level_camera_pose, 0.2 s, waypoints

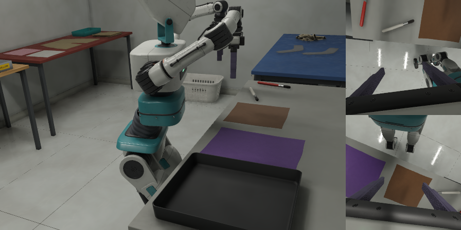R 261 432 1555, 0 100 0, 18 0 98, 128. L 241 432 1888, 0 100 0, -18 0 -98, 128. Base. Camera 661, -2 38 93, 100 4 0
R565608639500600500518500598128 L560608722500600500482500402128 B500500500

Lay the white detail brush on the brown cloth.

B503500452
